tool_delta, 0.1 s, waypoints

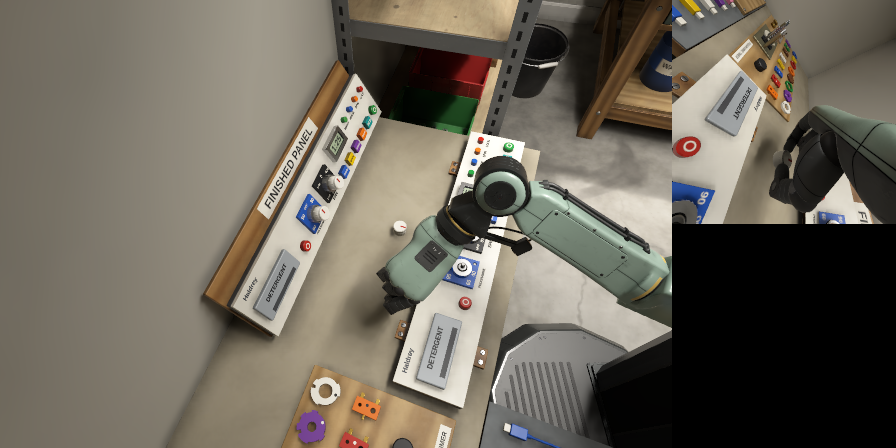R 39 715 296, -33 91 25, -63 -1 -78, 11, tips 22 35 129, 23 76 130, 8 54 76, -13 52 68. Camera 1646, -9 85 51, 99 10 0

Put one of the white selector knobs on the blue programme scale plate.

R534434481502501501489t500506498i501493497m500500500r500500500
